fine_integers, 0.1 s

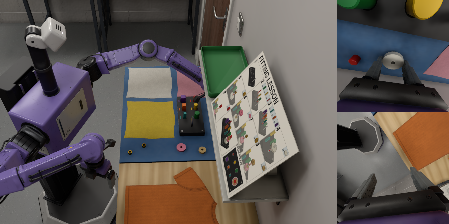R 391 -230 251, -1 0 -100, 100 0 -1, 94. L 659 481 24, 27 13 -96, -42 91 0, 55. Base. Camera 852 -734 1367, -24 61 -75, 92 38 2
39058,-22963,25103,-22195,-22165,101,9400,65875,48063,2430,-6132,27807,973,5456,0,0,0

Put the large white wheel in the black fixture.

39011,-22990,25118,-22196,-22166,92,9400,64919,46471,4767,-5999,27195,1146,4457,0,-1,1
